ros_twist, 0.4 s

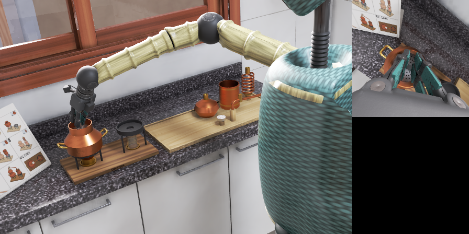R 955 172 1141, 51 3 -86, 6 -100 0, 15. Base. Camera -417 1027 1896, 62 -64 -45, -74 -66 -9

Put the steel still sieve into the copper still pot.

twist: {linear: {x: 0.001, y: 0.001, z: -0.005}, angular: {x: 0.00, y: 0.00, z: 0.00}}
gripper: {position: 0.030}
cmd_vel: {linear: {x: 0.000, y: 0.000}, angular: {z: 0.000}}
